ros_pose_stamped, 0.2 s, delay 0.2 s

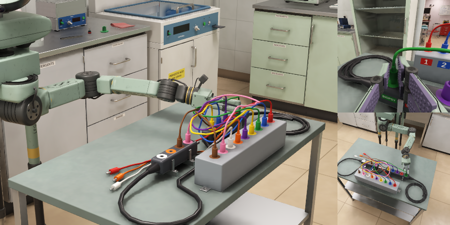R 779 484 944, 92 37 -12, 37 -93 1, 14. Base. Camera 1685 -1161 1576, -55 76 -33, 81 59 1
pose: {position: {x: 0.7794, y: 0.4841, z: 0.9436}, orientation: {x: -0.735, y: -0.145, z: -0.652, w: 0.121}}
gripper: {position: 0.0141}
base: {forward: 0.0000, left: 0.0000, turn_left: 0.000}

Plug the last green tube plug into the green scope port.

pose: {position: {x: 0.7803, y: 0.4847, z: 0.9476}, orientation: {x: -0.735, y: -0.146, z: -0.651, w: 0.121}}
gripper: {position: 0.0263}
base: {forward: 0.0001, left: 0.0002, turn_left: 0.000}
